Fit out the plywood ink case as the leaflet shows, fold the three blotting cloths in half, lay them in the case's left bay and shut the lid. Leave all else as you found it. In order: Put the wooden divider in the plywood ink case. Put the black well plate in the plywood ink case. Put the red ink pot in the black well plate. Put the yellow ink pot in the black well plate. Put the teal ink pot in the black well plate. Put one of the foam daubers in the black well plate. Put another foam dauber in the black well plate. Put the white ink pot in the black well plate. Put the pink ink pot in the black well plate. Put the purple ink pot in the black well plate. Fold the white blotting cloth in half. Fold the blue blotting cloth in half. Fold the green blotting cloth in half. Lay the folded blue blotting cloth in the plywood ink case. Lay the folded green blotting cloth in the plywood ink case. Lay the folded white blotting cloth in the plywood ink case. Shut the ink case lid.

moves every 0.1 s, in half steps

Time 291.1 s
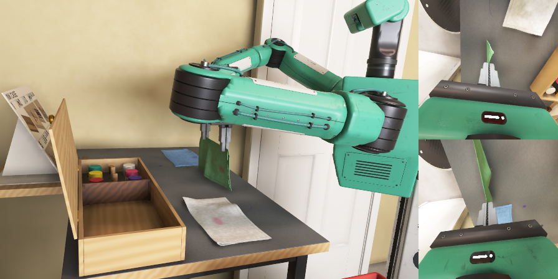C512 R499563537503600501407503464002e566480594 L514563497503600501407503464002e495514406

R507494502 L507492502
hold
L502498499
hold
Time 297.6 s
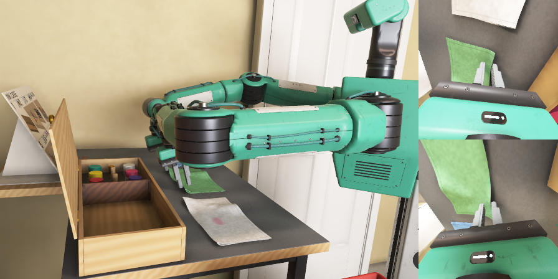C512 R470589526524597509410526466016e541516557 L485590486524597509410526466016e499532392

R489482497495500512500 L486478496495498512500
R491474497495500512500 L487472500495500512500
R495464504495500512500 L493464504495500510500
R501458508497500509504 L499460511497500509504
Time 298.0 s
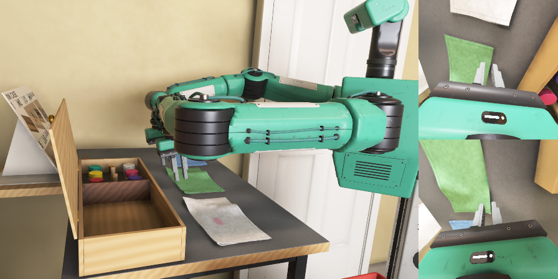C512 R467583526516598506408517465016e542512561 L482584486517598506408518464016e498529393

R507458517496500508500 L506458517496500508500
R513460521496500508504 L511460522498500507503
R514462525496500508500 L514462525498500507500
R517462526498500507503 L517464526496500508504
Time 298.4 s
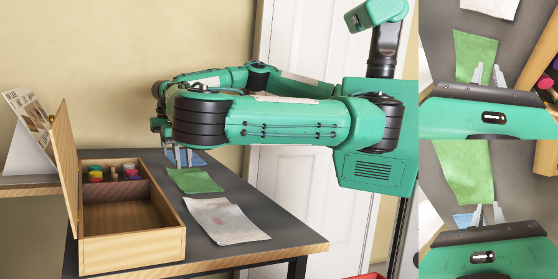C512 R469576530511599504407512464026e545505569 L484576491511599504407512464027e497525397

R516462524498500507500e517468532 L514464525496500508500
R516464522496500508503 L514464525498500507500
R513468521497500505500 L513468521498500507500
R512474517497500505500 L512474519498500507503
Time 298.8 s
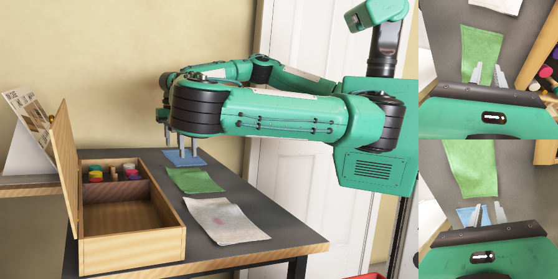C512 R472569535506600503407507464029e549498577 L486569495506600502407507464030e496520402

R508480512 L509480514
R507486510499500503500 L507486508499500503500
R506492504 L504490505
hold
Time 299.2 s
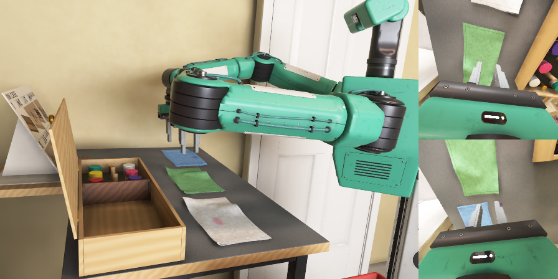C512 R472567536505600502407505464029e551496580 L487567497504600502407505464030e495519404

L503498501
hold
R503498503 L503498503
R505500515 L504500513
R507502529 L507500527e494496527
R508504546 L508504546e491492545
